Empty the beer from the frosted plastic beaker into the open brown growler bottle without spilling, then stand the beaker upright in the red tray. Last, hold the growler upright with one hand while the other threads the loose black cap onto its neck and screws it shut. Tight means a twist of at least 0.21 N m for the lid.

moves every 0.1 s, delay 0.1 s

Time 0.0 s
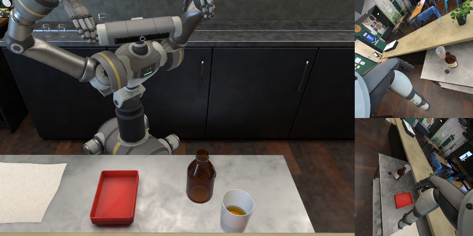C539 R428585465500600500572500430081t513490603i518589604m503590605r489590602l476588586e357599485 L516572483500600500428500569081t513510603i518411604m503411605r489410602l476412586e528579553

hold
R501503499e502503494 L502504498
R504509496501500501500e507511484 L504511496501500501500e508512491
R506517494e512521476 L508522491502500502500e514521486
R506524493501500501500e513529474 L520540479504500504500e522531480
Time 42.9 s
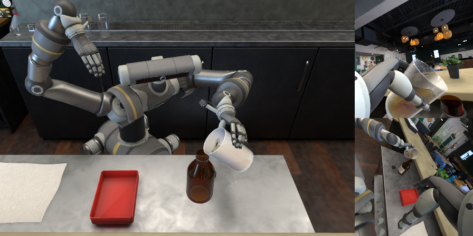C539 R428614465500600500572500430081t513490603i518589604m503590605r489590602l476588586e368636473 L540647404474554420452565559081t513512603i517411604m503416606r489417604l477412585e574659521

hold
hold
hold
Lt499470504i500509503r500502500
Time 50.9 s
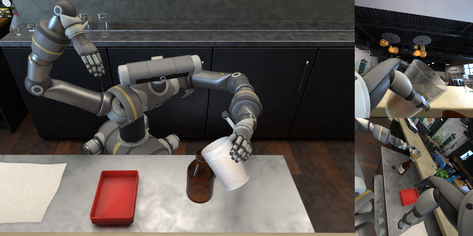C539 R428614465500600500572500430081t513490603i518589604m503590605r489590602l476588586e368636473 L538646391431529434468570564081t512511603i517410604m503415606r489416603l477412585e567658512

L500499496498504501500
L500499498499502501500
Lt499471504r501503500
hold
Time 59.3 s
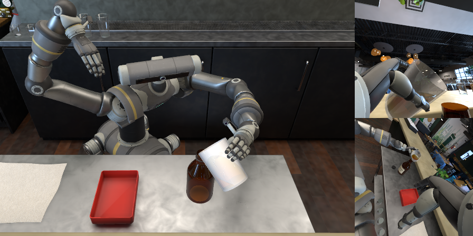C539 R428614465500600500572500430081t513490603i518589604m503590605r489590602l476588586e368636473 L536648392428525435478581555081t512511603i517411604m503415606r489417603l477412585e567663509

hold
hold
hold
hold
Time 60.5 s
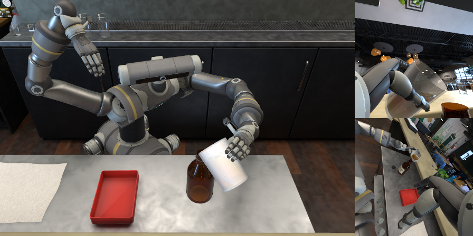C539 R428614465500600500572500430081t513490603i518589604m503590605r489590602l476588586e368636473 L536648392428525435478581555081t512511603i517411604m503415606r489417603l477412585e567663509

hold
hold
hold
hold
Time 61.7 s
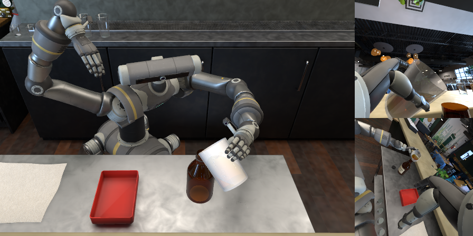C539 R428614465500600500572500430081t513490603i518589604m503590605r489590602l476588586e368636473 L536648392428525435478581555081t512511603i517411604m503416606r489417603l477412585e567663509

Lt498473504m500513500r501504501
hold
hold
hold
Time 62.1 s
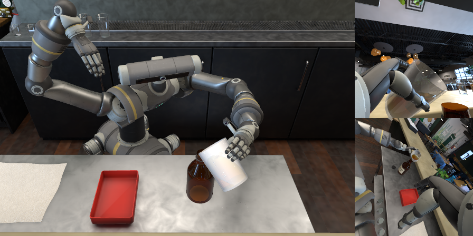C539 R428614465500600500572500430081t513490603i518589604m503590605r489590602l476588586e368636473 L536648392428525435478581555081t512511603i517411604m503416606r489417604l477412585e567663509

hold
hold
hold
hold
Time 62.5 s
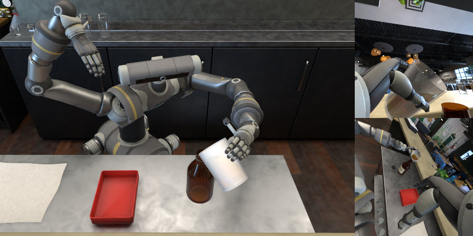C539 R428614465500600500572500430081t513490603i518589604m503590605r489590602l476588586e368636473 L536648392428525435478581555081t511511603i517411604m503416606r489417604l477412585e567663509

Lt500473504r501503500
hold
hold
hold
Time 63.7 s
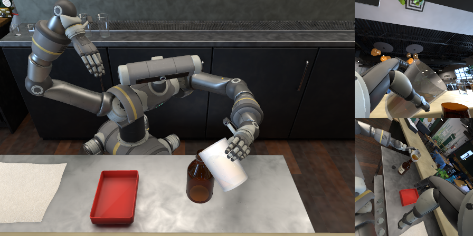C539 R428614465500600500572500430081t513490603i518589604m503590605r489590602l476588586e368636473 L536648392428525435478581555081t512511603i517411604m503416606r490417603l477412585e567663509

hold
hold
hold
hold
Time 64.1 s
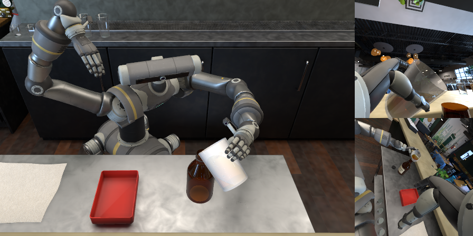C539 R428614465500600500572500430081t513490603i518589604m503590605r489590602l476588586e368636473 L536648392428525435478581555081t512511603i517411604m503416606r489417604l477412585e567663509

hold
hold
hold
hold
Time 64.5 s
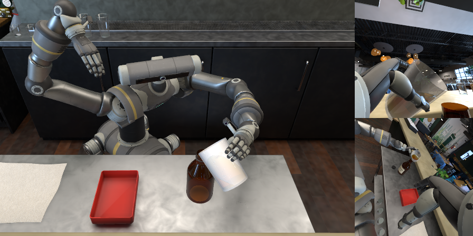C539 R428614465500600500572500430081t513490603i518589604m503590605r489590602l476588586e368636473 L536648392428525435478581555081t512511603i517411604m503416606r489417604l477412585e567663509

hold
hold
hold
hold
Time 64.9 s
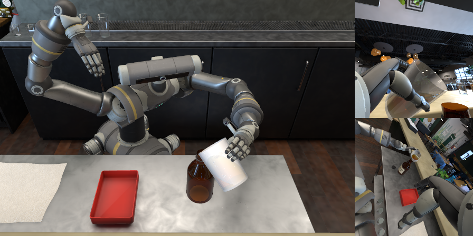C539 R428614465500600500572500430081t513490603i518589604m503590605r489590602l476588586e368636473 L536648392428525435478581555081t512511603i517411604m503416606r489417604l477412585e567663509

hold
hold
hold
hold
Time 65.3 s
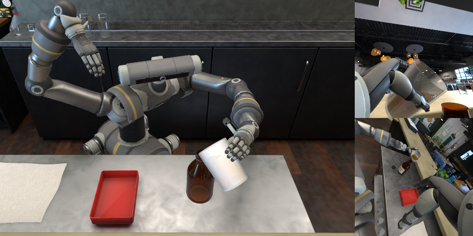C539 R428614465500600500572500430081t513490603i518589604m503590605r489590602l476588586e368636473 L536648392428525435478581555081t512511603i517411604m503416606r489417604l477412585e567663509

hold
hold
hold
hold
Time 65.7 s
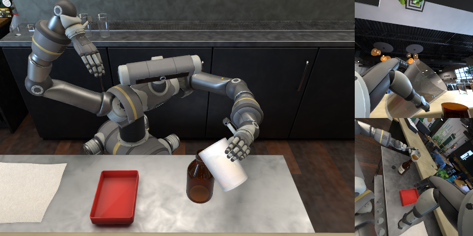C539 R428614465500600500572500430081t513490603i518589604m503590605r489590602l476588586e368636473 L536648392428525435478581555081t512511603i517411604m503416606r489417604l477412585e567663509

hold
L499499502496500497500
L498500503494500494500
L497500503493499493500
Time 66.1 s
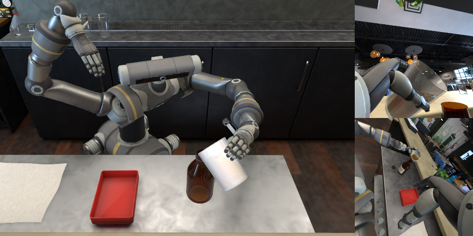C539 R428614465500600500572500430081t513490603i518589604m503590605r489590602l476588586e368636473 L536648392429524434481583552081t512511603i517411604m503416606r489417604l477412585e567664509

L497499504493499494500t500472504r500503500
L498498503494500495500
L499498502495501496500
L498498501495500497500
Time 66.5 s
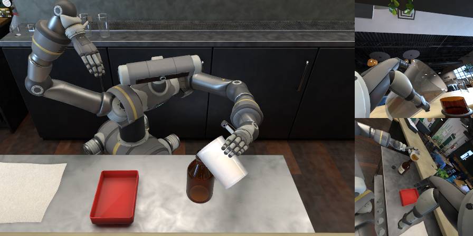C539 R428614465500600500572500430081t513490603i518589604m503590605r489590602l476588586e368636473 L535647393431525432488589544081t512511603i517411604m503416606r489417603l477412585e567666509

L499498501496500497500
hold
hold
hold
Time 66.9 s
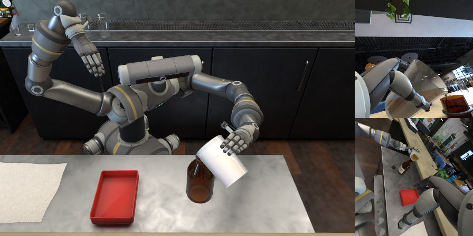C539 R428614465500600500572500430081t513490603i518589604m503590605r489590602l476588586e368636473 L535647394432524431491591541081t512511603i517411604m503416606r489417603l477412585e567667509

L499499501499500499500
hold
hold
L500499500499500500500
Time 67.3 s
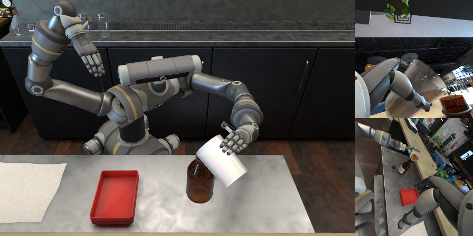C539 R428614465500600500572500430081t513490603i518589604m503590605r489590602l476588586e368636473 L534647394432525431492591540081t512511603i517411604m503416606r489417603l477412585e567667509

L500499500499500499500
L500499501499500499500
Lt498472504r500504501
L500500501499500499500
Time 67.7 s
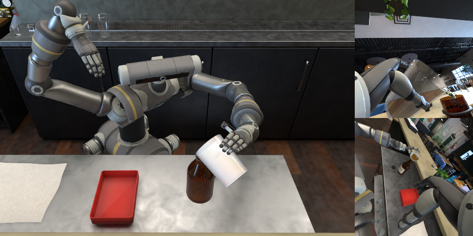C539 R428614465500600500572500430081t513490603i518589604m503590605r489590602l476588586e368636473 L534647394432524431493592539081t512511603i517411604m503416606r489417603l477412585e567667509

hold
L500499500
L500498500499500500500
L499499501
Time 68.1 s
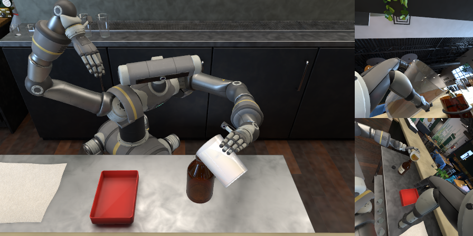C539 R428614465500600500572500430081t513490603i518589604m503590605r489590602l476588586e368636473 L534647394432524430493592539081t512511603i517411604m503416606r489417604l477412585e567667509

L499500501499500499500
hold
L500498500499500499500
hold
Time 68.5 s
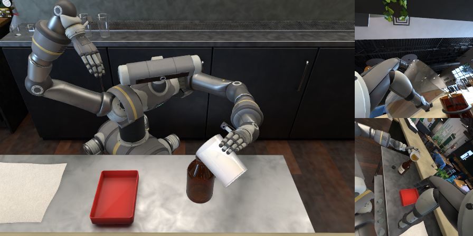C539 R428614465500600500572500430081t513490603i518589604m503590605r489590602l476588586e368636473 L534647394433524430494592538081t512511603i517411604m503416606r489417604l477412585e567667509

L500499501499500499500
hold
L500499501499500500500
L499499501499500500500
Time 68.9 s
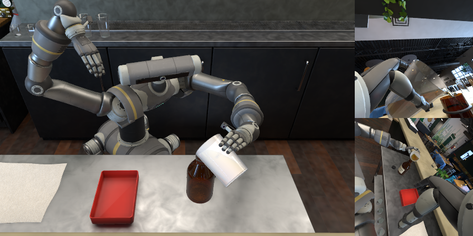C539 R428614465500600500572500430081t513490603i518589604m503590605r489590602l476588586e368636473 L534646394433524430495593537081t512511603i517411604m503416606r489417604l477412585e567667509

L500499501499500499500
L500499500
L500499500499500499500
hold
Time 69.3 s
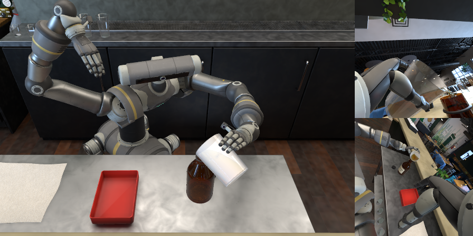C539 R428614465500600500572500430081t513490603i518589604m503590605r489590602l476588586e368636473 L534646394433524430496593536081t512511603i517411604m503416606r489417604l477412585e567667509

L500499501499500500500
hold
L500499501499500499500
hold
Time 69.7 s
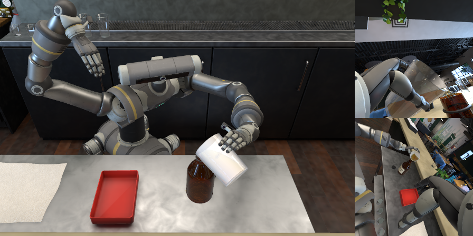C539 R428614465500600500572500430081t513490603i518589604m503590605r489590602l476588586e368636473 L534646394433524430496594535081t512511603i517411604m503416606r489417604l477412585e567667509

L499499500499500499500
L499499500r501503500
L500499501499500500500
hold
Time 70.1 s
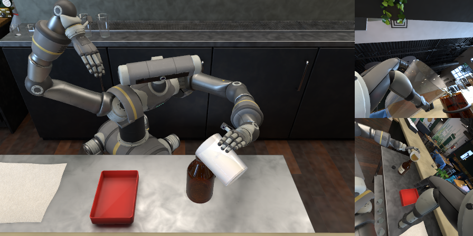C539 R428614465500600500572500430081t513490603i518589604m503590605r489590602l476588586e368636473 L534646394433524429498594534081t512511603i517411604m503416606r489417603l477412585e567667509

L500499500499500499500
hold
L499499501499500499500
L500499501
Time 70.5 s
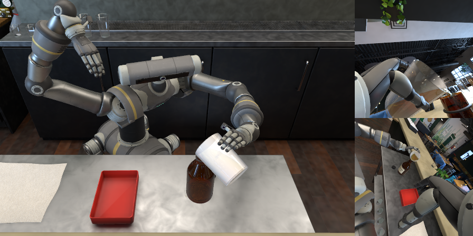C539 R428614465500600500572500430081t513490603i518589604m503590605r489590602l476588586e368636473 L534646394434524429498594533081t512511603i517411604m503416606r489417603l477412585e567667509

L500499500499500500500
hold
hold
hold
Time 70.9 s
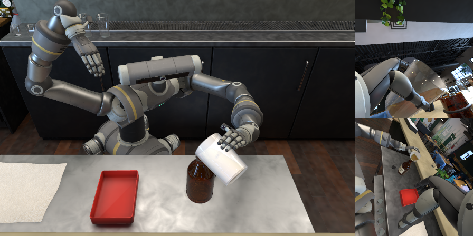C539 R428614465500600500572500430081t513490603i518589604m503590605r489590602l476588586e368636473 L534646394434523429498595533081t512511603i517411604m503416606r489417603l477412585e567668508

hold
hold
hold
L500499501499500499500
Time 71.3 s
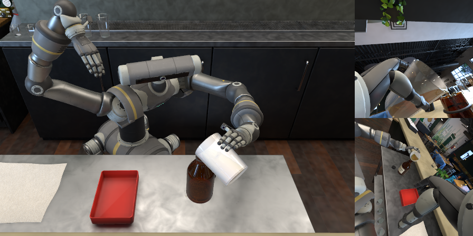C539 R428614465500600500572500430081t513490603i518589604m503590605r489590602l476588586e368636473 L534646395434523429498595533081t512511603i517411604m503416606r489417603l477412585e567668508

hold
L500499501499500499500
hold
L500499500499500499500
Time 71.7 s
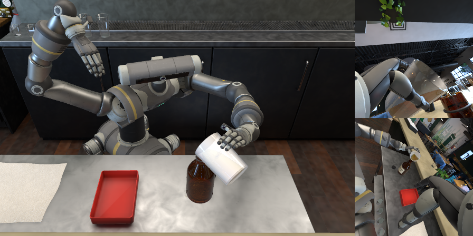C539 R428614465500600500572500430081t513490603i518589604m503590605r489590602l476588586e368636473 L534646395434524429500595532081t512511603i517411604m503416606r489417603l477412585e567668509

Lr500504501
L499499501
L499499501499500500500
L500499501498500499500
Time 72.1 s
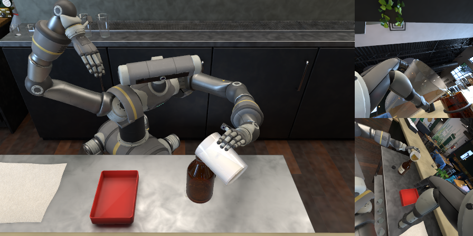C539 R428614465500600500572500430081t513490603i518589604m503590605r489590602l476588586e368636473 L533646395434523428500595531081t512511603i517411604m503416606r489417604l477412585e567668508

hold
hold
hold
L500499500499500499500
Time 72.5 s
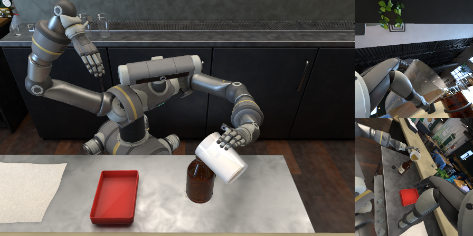C539 R428614465500600500572500430081t513490603i518589604m503590605r489590602l476588586e368636473 L533646395434523428501596530081t512511603i517411604m503416606r489417604l477412585e567668508

hold
L499499500499500499500
L499499501
L500499501499500500500
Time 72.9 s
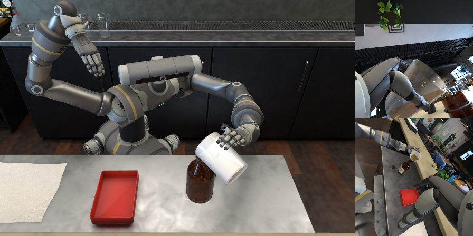C539 R428614465500600500572500430081t513490603i518589604m503590605r489590602l476588586e368636473 L533645395435523428503596528081t512511603i517411604m503416606r489417604l477412585e567668508

L500499501499500499500
L500500500499500499500
L500499500
L500499501499500500500
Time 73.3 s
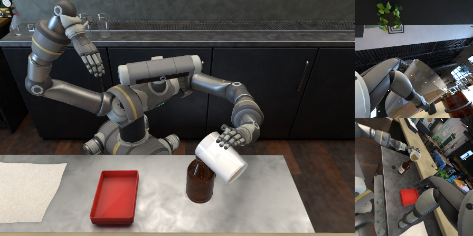C539 R428614465500600500572500430081t513490603i518589604m503590605r489590602l476588586e368636473 L533645395435523428503596527081t512511603i517411604m503416606r489417604l477412585e567668508

L499499501499500499500
L499500500499500499500
L499499500499500499500
L500499501499500499500
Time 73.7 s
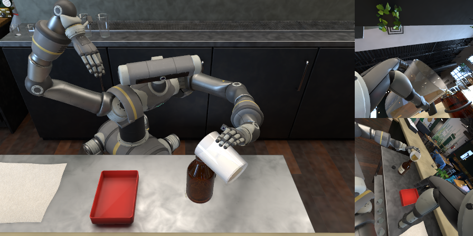C539 R428614465500600500572500430081t513490603i518589604m503590605r489590602l476588586e368636473 L533645395435523427504596526081t512511603i517411604m503416606r489417604l477412585e567668508

hold
L500499501499500499500
hold
L500499500499500500500
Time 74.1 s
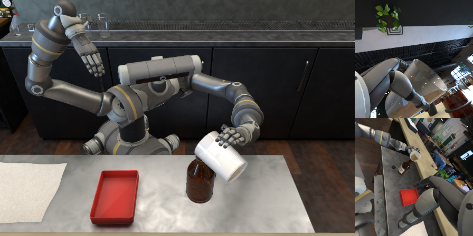C539 R428614465500600500572500430081t513490603i518589604m503590605r489590602l476588586e368636473 L533645395435523427506597525081t512511603i517411604m503416606r489417604l477412585e567668508

L500499500498500499500
L499500501
hold
hold
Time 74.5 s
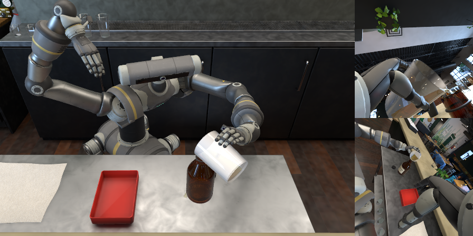C539 R428614465500600500572500430081t513490603i518589604m503590605r489590602l476588586e368636473 L533645396436522427506597524081t512511603i517411604m503416606r489417604l477412585e567668508

L500499500499500499500
hold
L499499501499500499500
L499499501499500499500
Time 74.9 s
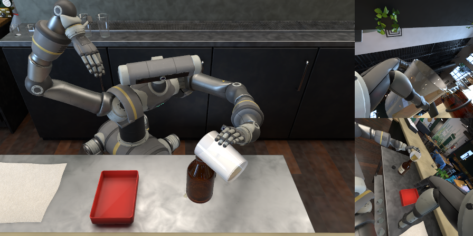C539 R428614465500600500572500430081t513490603i518589604m503590605r489590602l476588586e368636473 L533645396436522427507597523081t512511603i517411604m503416606r489417604l477412585e567668508

L500499500499500499500
L500500500499500499500t500472504r500503501
L499500501498500499500
hold
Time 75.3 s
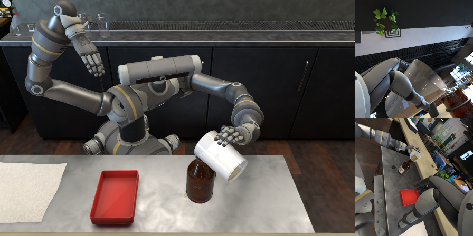C539 R428614465500600500572500430081t513490603i518589604m503590605r489590602l476588586e368636473 L533645396436522426509597521081t512511603i517411604m503416606r489417604l477412585e567668508

hold
L500499500499500499500
L500499501
L499500501499500499500
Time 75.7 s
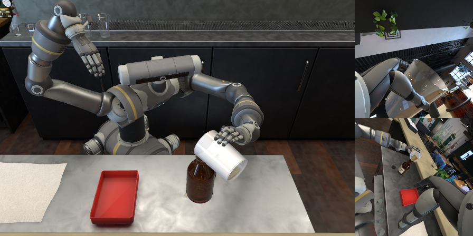C539 R428614465500600500572500430081t513490603i518589604m503590605r489590602l476588586e368636473 L533644396437522426510597520081t512511603i517411604m503416606r489417604l477412585e567668508

hold
L499499500499500499500
hold
L500499501499500500500
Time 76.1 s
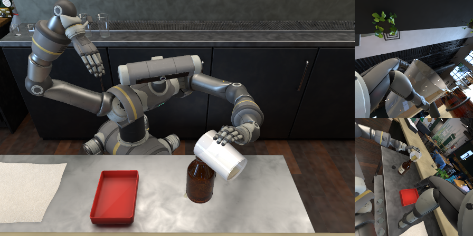C539 R428614465500600500572500430081t513490603i518589604m503590605r489590602l476588586e368636473 L532644396437522426511598519081t512511603i517411604m503416606r489417604l477412585e567669508

hold
hold
hold
hold
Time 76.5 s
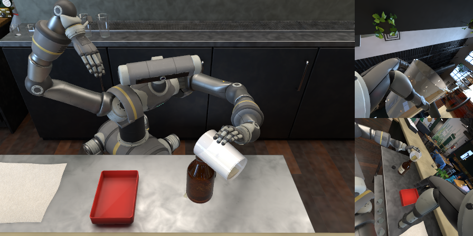C539 R428614465500600500572500430081t513490603i518589604m503590605r489590602l476588586e368636473 L532644396437521425511598518081t512511603i517411604m503416606r489417604l477412585e567669508

hold
hold
L499500500499500499500
hold
